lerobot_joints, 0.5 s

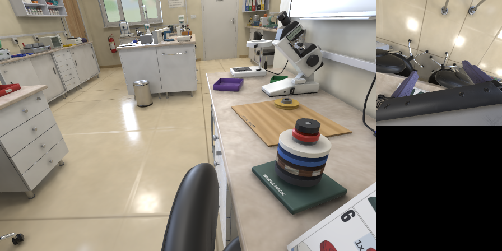R joints 114 88 -66 116 99 -112 4, 455 -357 1009, 0 0 -100, 0 100 0, 110. Torso joints 612. Base. Camera 640 -466 1140, 40 79 -47, 87 -49 -8
{"j1.pos": 114.1, "j2.pos": 87.8, "j3.pos": -66.5, "j4.pos": 116.4, "j5.pos": 98.8, "j6.pos": -112.0, "j7.pos": 3.5, "grip.pos": 100, "t1.pos": 612.0, "forward.pos": 0.0, "left.pos": 0.0, "turn_left.pos": 0.0}

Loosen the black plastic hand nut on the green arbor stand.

{"j1.pos": 114.0, "j2.pos": 87.8, "j3.pos": -66.6, "j4.pos": 116.3, "j5.pos": 98.8, "j6.pos": -112.0, "j7.pos": 3.5, "grip.pos": 100, "t1.pos": 612.0, "forward.pos": 93.8, "left.pos": 59.6, "turn_left.pos": -1.6}
